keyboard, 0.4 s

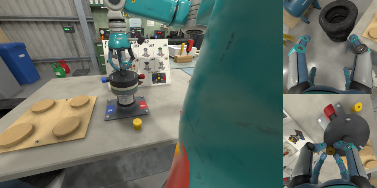R -80 138 396, 1 100 0, -92 1 -39, 28, tips 0 -20 122, 21 0 123, 0 21 123, -20 0 122. L -483 40 -156, -63 71 33, 15 -30 94, 122, tips 0 68 123, 68 0 123, 0 -67 124, -68 0 123. Base. Head -58 35. Camera 324, 0 57 82, 100 0 0

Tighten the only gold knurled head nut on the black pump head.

R> r8 q6 z7 thumb 0 -1 0 ring -2 0 1
